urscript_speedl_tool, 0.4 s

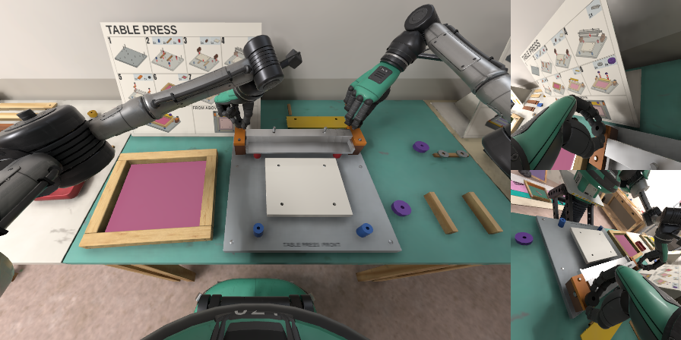R 287 348 414, 0 100 0, -82 0 -58, 25, tips 15 27 124, 24 68 126, 6 66 126, -9 40 66, -21 39 60. L -42 349 411, 0 100 -1, 64 -1 -77, 21, tips 14 -30 123, 23 -66 125, 6 -66 124, -9 -40 63, -21 -39 57. Base. Head 0 46. Camera 442, 0 82 57, 100 0 0

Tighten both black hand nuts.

speedl(in_tool([0.001, 0.000, 0.001, 0.00, 0.00, 0.13]), a=5) # right
rq_move(239) # right
set_thumb([0.004, 0.049, -0.016]) # right
set_index([-0.002, -0.026, -0.007]) # right
set_middle([0.000, -0.019, -0.009]) # right
set_ring([-0.002, 0.000, -0.011]) # right
set_little([0.002, 0.003, -0.011]) # right
speedl(in_tool([-0.001, -0.001, 0.000, 0.00, 0.00, 0.13]), a=5) # left
rq_move(240) # left
set_thumb([0.000, 0.000, 0.000]) # left
set_index([-0.001, 0.004, -0.001]) # left
set_middle([0.001, 0.002, 0.000]) # left
set_ring([-0.001, 0.000, -0.006]) # left
set_little([-0.001, 0.000, -0.004]) # left
set_base([0.000, 0.000, 0.000])
set_head([0.00, 0.00])
